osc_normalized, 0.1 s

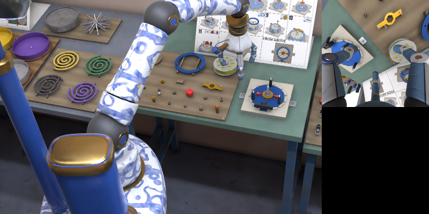R 503 -369 87, -2 -1 -100, 100 8 -2, 93, tips 0 -54 146, 47 27 146, -48 28 147. Base. Camera -878 -301 1317, 69 11 -71, 5 -99 -10

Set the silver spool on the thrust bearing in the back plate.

[0.112, 0.061, -0.051, 0.002, -0.005, 0.054, -0.34, 0.000, 0.000, 0.000, 0.000, 0.000, 0.000, 0.000, 0.000, 0.000, 0.000, 0.000, 0.000]
